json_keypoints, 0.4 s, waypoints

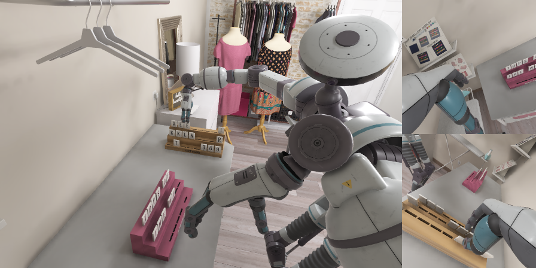R 611 -695 199, -2 -12 -99, 19 98 -12, 23, tips 22 36 153, 30 80 155, 5 80 154. L 459 380 495, -1 -1 -100, -100 1 1, 119, tips 21 14 152, 30 -130 154, 6 -130 154. Base. Camera 529 699 894, -1 -87 -50, -100 -2 5
{"right": {"points": [613.1, -681.3, 317.8, 607.2, -716.3, 201.1, 615.2, -674.2, 196.1], "thumb": [21.6, 36.4, 152.8], "index": [29.9, 79.7, 154.8], "middle": [5.5, 80.1, 153.9]}, "left": {"points": [459.8, 380.6, 615.1, 389.5, 380.4, 495.6, 528.4, 379.5, 494.6], "thumb": [21.4, 13.5, 151.9], "index": [29.9, -129.6, 153.6], "middle": [5.8, -130.1, 154.5]}, "base": [0.0, 0.0, 0.000]}

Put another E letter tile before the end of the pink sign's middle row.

{"right": {"points": [613.0, -685.2, 315.6, 606.8, -721.4, 199.3, 615.6, -678.9, 193.8], "thumb": [21.7, 36.3, 152.8], "middle": [5.5, 80.2, 153.9]}, "left": {"points": [459.7, 380.9, 615.1, 389.3, 380.8, 495.7, 528.3, 379.8, 494.6]}, "base": [0.0, -0.2, 0.000]}
